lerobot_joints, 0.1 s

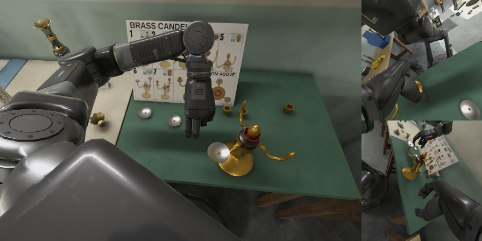R joints 106 79 -105 120 117 -60 -45, 352 -258 223, 0 0 -100, 21 98 0, 34, tips 14 23 124, 24 71 125, 7 71 125, -10 40 66, -21 39 59. L joints 56 49 -54 115 109 -102 -79, 297 178 163, -1 1 -100, 81 58 0, 63, tips 15 -8 124, 23 -86 126, 7 -86 125, -10 -41 66, -22 -39 59. Torso joints 293. Base. Head 35 57. Camera 67 40 609, 41 32 -85, 58 -82 -2
{"right_j1.pos": 106.4, "right_j2.pos": 79.4, "right_j3.pos": -104.5, "right_j4.pos": 119.6, "right_j5.pos": 117.3, "right_j6.pos": -59.9, "right_j7.pos": -45.2, "right_grip.pos": 35, "right_thumb_x.pos": 14.5, "right_thumb_y.pos": 22.6, "right_thumb_z.pos": 124.1, "right_index_x.pos": 24.0, "right_index_y.pos": 71.4, "right_index_z.pos": 125.1, "right_middle_x.pos": 6.8, "right_middle_y.pos": 71.2, "right_middle_z.pos": 125.4, "right_ring_x.pos": -9.9, "right_ring_y.pos": 40.0, "right_ring_z.pos": 65.9, "right_little_x.pos": -21.3, "right_little_y.pos": 39.3, "right_little_z.pos": 59.3, "left_j1.pos": 55.7, "left_j2.pos": 48.6, "left_j3.pos": -54.3, "left_j4.pos": 114.7, "left_j5.pos": 109.1, "left_j6.pos": -101.5, "left_j7.pos": -79.0, "left_grip.pos": 66, "left_thumb_x.pos": 14.9, "left_thumb_y.pos": -7.6, "left_thumb_z.pos": 124.2, "left_index_x.pos": 23.3, "left_index_y.pos": -86.2, "left_index_z.pos": 125.5, "left_middle_x.pos": 6.5, "left_middle_y.pos": -85.9, "left_middle_z.pos": 125.3, "left_ring_x.pos": -9.8, "left_ring_y.pos": -40.7, "left_ring_z.pos": 65.6, "left_little_x.pos": -21.6, "left_little_y.pos": -39.4, "left_little_z.pos": 59.1, "t1.pos": 293.0, "forward.pos": 0.0, "left.pos": 0.0, "turn_left.pos": 0.0, "pan.pos": 35.3, "tilt.pos": 56.6}

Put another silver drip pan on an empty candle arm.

{"right_j1.pos": 106.4, "right_j2.pos": 79.4, "right_j3.pos": -104.5, "right_j4.pos": 119.6, "right_j5.pos": 117.3, "right_j6.pos": -59.9, "right_j7.pos": -45.2, "right_grip.pos": 35, "right_thumb_x.pos": 14.6, "right_thumb_y.pos": 22.5, "right_thumb_z.pos": 124.1, "right_index_x.pos": 23.2, "right_index_y.pos": 71.8, "right_index_z.pos": 125.1, "right_middle_x.pos": 6.8, "right_middle_y.pos": 71.3, "right_middle_z.pos": 125.4, "right_ring_x.pos": -9.9, "right_ring_y.pos": 39.9, "right_ring_z.pos": 66.1, "right_little_x.pos": -21.2, "right_little_y.pos": 39.3, "right_little_z.pos": 59.2, "left_j1.pos": 50.7, "left_j2.pos": 52.9, "left_j3.pos": -54.0, "left_j4.pos": 109.0, "left_j5.pos": 105.4, "left_j6.pos": -99.4, "left_j7.pos": -88.7, "left_grip.pos": 67, "left_thumb_x.pos": 15.0, "left_thumb_y.pos": -7.2, "left_thumb_z.pos": 124.2, "left_index_x.pos": 23.3, "left_index_y.pos": -86.4, "left_index_z.pos": 125.5, "left_middle_x.pos": 6.5, "left_middle_y.pos": -86.0, "left_middle_z.pos": 125.4, "left_ring_x.pos": -9.8, "left_ring_y.pos": -40.7, "left_ring_z.pos": 65.8, "left_little_x.pos": -21.4, "left_little_y.pos": -39.3, "left_little_z.pos": 58.6, "t1.pos": 293.0, "forward.pos": 0.0, "left.pos": -0.1, "turn_left.pos": 0.0, "pan.pos": 35.3, "tilt.pos": 56.6}
